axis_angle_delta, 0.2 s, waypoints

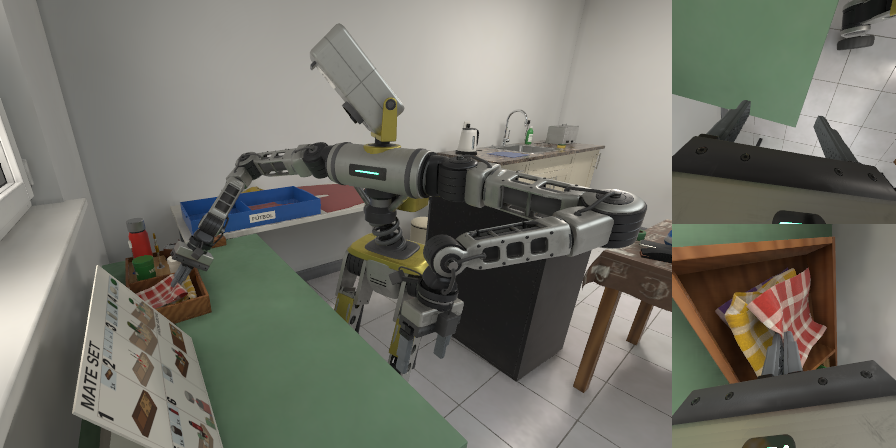R 463 -458 70, 57 -20 -80, 75 -27 61, 3. L 351 296 137, 13 -5 -99, -93 33 -14, 90. Base. Camera 833 481 592, -73 -59 -35, -63 78 -1

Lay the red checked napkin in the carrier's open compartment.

right position: -0.8 0.4 -1.0; rotation: 0.25 0.97 0.00 2.2; gripper: 0.4
left position: 0.0 0.0 0.0
base: 0.0 0.0 0.0
